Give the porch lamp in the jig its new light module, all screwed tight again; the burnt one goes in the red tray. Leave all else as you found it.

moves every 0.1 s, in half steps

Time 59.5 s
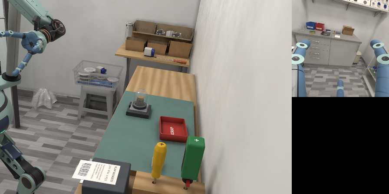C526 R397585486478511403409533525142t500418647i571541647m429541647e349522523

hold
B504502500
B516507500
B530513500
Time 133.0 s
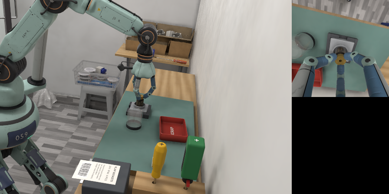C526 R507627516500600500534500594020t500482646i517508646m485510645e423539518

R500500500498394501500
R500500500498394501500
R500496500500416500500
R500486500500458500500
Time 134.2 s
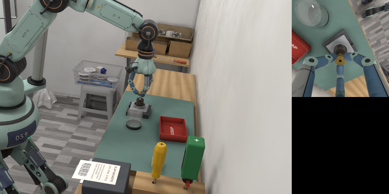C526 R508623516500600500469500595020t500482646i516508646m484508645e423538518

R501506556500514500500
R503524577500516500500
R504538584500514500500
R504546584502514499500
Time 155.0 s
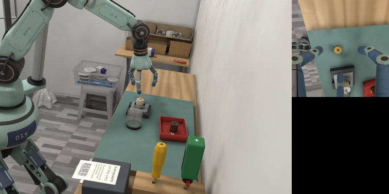C526 R509630546511599504575494434089t500447646i546526646m454526647e419535526

R503540513490494529500
R501524504494498518500
hold
hold
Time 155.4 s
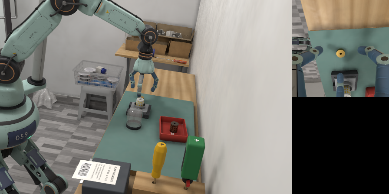C526 R508635547500600500576500435089t500447646i546526646m454526647e428542529

R500518500500484500500t500506500i495497500m505497500
R503536500500468500500t500512500i489494500m510494500
R503538500500462500500t500512500i489494500m510494500
R500528500500466500500t500512500i490494500m511494500
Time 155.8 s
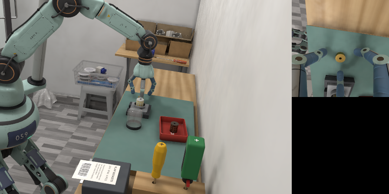C526 R509641547500600500589500454067t500459647i536521646m463521647e430543529

R500518500500480500500t500512500i490494500m511494500
R500512500500492500500t500512500i490494500m511494500
Rt500512500i490494500m511494500
R500502500t500512500i490494500m511494500
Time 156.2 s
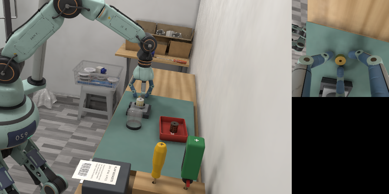C526 R509643547500600500591500459038t500475647i524514647m476514647e431544529

Rt500512500i490494500m511494500
R500500500t500505500i490494500m511494500
R501490502t500505500i495497500m507496499
R500478500t500501500i499499500
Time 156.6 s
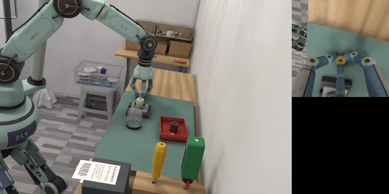C526 R509642547500600500591500459022t500482647i517509648m483510648e430544529

R499458483500490500500t500507497i493496496m507496496
R497442461500480500500t500511494i486493492m514492492
R497440436500480500500t500514493i482490490m517490490
R496450418500484500500
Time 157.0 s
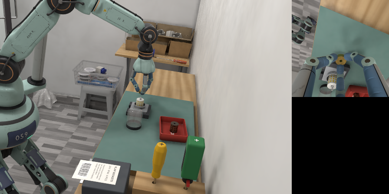C526 R508630536500600500596500471020t500484646i516509647m484509647e426540526

R496456408498486501500
R497464410498486501500
R497478423498482501500
R497494438498474501500
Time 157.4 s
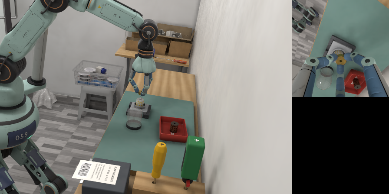C526 R508624518500600500599500483020t500484646i516509647m484509647e423538520

R499500467500442500500
R500500490500416500500
R500500500497440500500
R500500500497476500500
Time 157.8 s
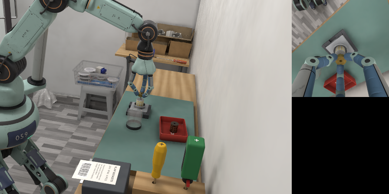C526 R508624516500600500596500527020t500484646i516509647m484509647e423538518

hold
hold
R500504500
R498510501
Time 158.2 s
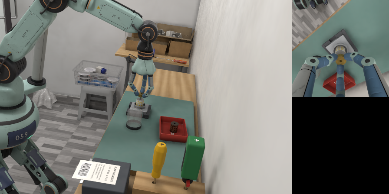C526 R508625516500600500596500528020t500484646i516509647m484509647e423538518

R497512500
R499512498
R500512500
R500510500500508500500
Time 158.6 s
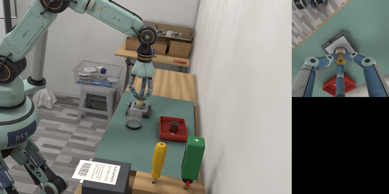C526 R507627516500600500596500527019t500484646i516509646m484509647e423539518

R500506500500544500500
R500504500502584499500
R500504500502604499500
R500504500503608500500
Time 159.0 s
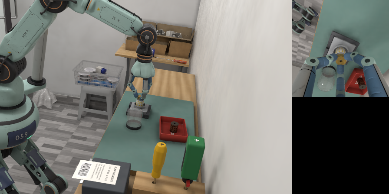C526 R507627516500600500594500466019t500484646i516508646m484510647e423539518

R500504500501608502500
R500504500500608500500
R500504500500608500500
R499504498502610499500
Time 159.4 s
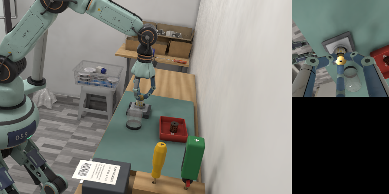C526 R507627516500600500541500409019t500484646i516508646m484510647e424539518

R499504498502610499500
R499504498500608500500
R499504498500608500500m515490492
R500504500500610500500
